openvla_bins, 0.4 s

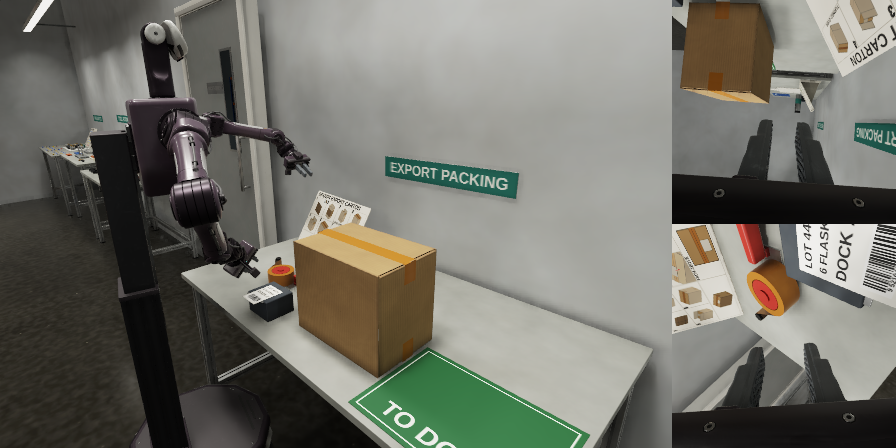R -289 139 1347, 14 28 95, -55 82 -17, 34. L -126 -221 1734, 53 62 -58, 82 -20 53, 20. Base. Camera 725, -3 -95 -32

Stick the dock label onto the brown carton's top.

90 149 71 162 194 86 78 128 128 128 128 128 128 46 128 128 128
